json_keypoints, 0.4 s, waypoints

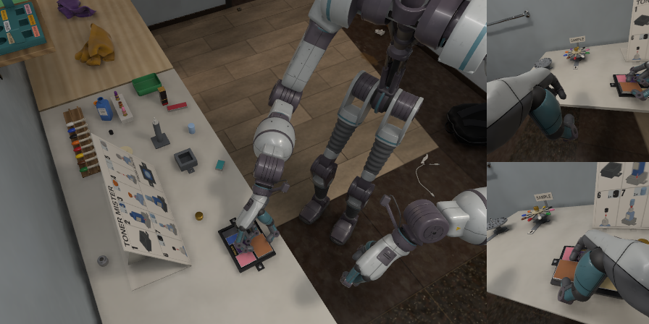R 695 -20 22, 22 60 -77, 91 -42 -6, 29, tips 24 24 136, 25 92 136, 9 56 79. L 628 239 126, 4 -33 -94, -100 -4 -2, 26, tips 24 -26 133, 25 -90 135, 9 -54 93. Base. Camera 1131 240 1166, -47 -36 -81, -62 78 1
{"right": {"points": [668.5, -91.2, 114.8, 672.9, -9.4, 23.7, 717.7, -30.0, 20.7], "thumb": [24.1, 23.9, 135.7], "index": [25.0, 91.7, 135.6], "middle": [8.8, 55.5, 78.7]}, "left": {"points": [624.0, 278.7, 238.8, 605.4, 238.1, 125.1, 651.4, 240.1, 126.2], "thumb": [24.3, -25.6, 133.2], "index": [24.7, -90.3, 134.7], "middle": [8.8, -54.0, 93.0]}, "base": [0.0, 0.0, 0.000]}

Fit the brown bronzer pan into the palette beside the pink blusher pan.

{"right": {"points": [670.5, -94.9, 112.2, 682.5, -15.9, 21.2, 713.0, -29.8, 19.3], "thumb": [24.4, 29.1, 134.9], "index": [25.6, 87.0, 134.0], "middle": [8.8, 54.3, 79.3]}, "left": {"points": [624.1, 278.3, 238.7, 604.7, 237.6, 125.1, 651.1, 239.7, 125.9], "thumb": [24.4, -25.7, 133.1], "index": [24.6, -90.4, 134.7], "middle": [8.8, -54.0, 92.6]}, "base": [0.3, -0.1, 0.000]}
